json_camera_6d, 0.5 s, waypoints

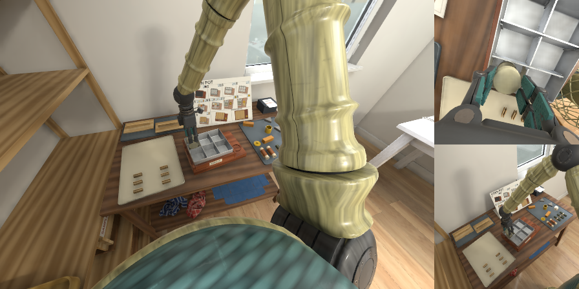R -136 -44 765, 1 70 71, 41 65 -64, 52. Head -33 46. Camera 651, 0 -70 -72
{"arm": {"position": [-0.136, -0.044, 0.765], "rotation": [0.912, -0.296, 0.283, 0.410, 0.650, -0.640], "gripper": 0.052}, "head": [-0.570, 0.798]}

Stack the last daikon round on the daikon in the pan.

{"arm": {"position": [-0.136, -0.041, 0.769], "rotation": [0.912, -0.292, 0.288, 0.410, 0.651, -0.639], "gripper": 0.050}, "head": [-0.568, 0.798]}
